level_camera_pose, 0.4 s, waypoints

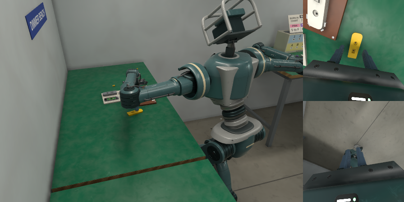R 691 675 1478, 0 100 1, 89 0 -46, 19. L -117 714 1173, -1 100 1, 44 1 -90, 56. Base. Camera 1560, -1 50 87, 100 2 0
R673669619500600501589500454019 L471679543499600501544501410056 B500500500

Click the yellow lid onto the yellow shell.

L471680542499600501545501411056
